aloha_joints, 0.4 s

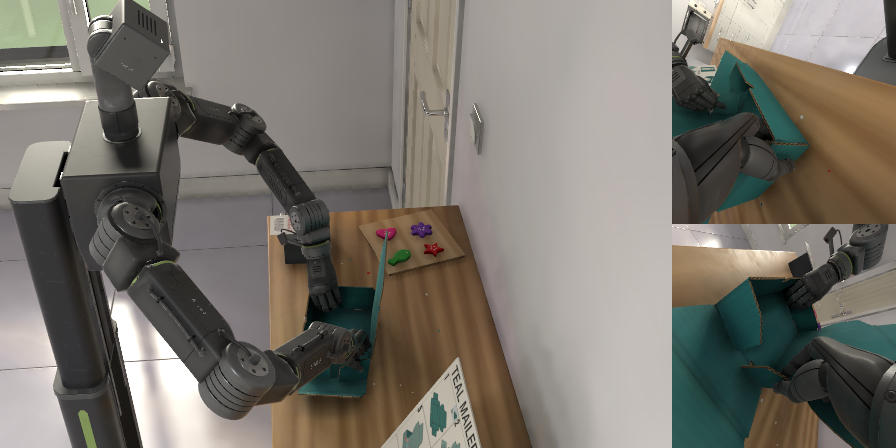R joints 58 51 -97 104 57 -21 -33, 465 -126 48, 41 -1 -91, 4 100 0, 0, tips 12 36 104, 14 45 105, 5 38 53, -8 35 48, -18 35 43. L joints 42 45 -80 106 55 -48 -41, 410 107 21, 27 17 -95, 9 97 21, 7, tips 12 -35 104, 18 -53 105, 4 -55 104, -11 -53 101, -23 -54 92. Torso joints 889. Base. Camera 363 -1424 1397, 4 80 -60, 100 -6 -2
[0.737, 0.786, -1.390, 1.853, 0.968, -0.843, -0.719, 0.08, 0.012, -0.035, 0.104, 0.018, -0.053, 0.105, 0.004, -0.055, 0.104, -0.011, -0.053, 0.101, -0.023, -0.054, 0.092, 1.008, 0.897, -1.699, 1.810, 1.002, -0.369, -0.579, 0.00, 0.012, 0.036, 0.104, 0.014, 0.045, 0.105, 0.005, 0.038, 0.053, -0.008, 0.035, 0.048, -0.018, 0.035, 0.043, 0.889, 0.000, 0.000, 0.000]

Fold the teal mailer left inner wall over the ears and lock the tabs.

[0.737, 0.784, -1.390, 1.848, 0.969, -0.841, -0.722, 0.00, 0.015, -0.042, 0.102, 0.018, -0.046, 0.103, 0.004, -0.054, 0.104, -0.011, -0.052, 0.100, -0.023, -0.053, 0.092, 0.862, 0.871, -1.593, 1.824, 0.741, -0.394, -0.442, 0.00, 0.020, 0.071, 0.081, 0.021, 0.012, 0.082, 0.005, 0.038, 0.053, -0.009, 0.035, 0.047, -0.018, 0.035, 0.043, 0.889, 0.000, 0.000, 0.000]
